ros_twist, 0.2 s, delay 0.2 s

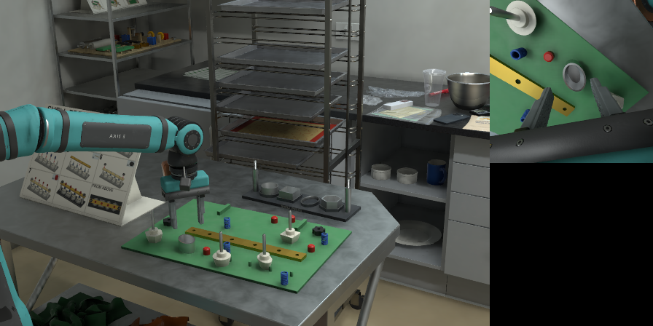R 510 58 86, 1 0 -100, -97 23 -1, 57. Camera -188 -1311 799, 50 79 -35, 84 -55 -3

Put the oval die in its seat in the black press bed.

twist: {linear: {x: 0.002, y: 0.001, z: -0.002}, angular: {x: 0.00, y: 0.00, z: 0.00}}
gripper: {position: 0.057}
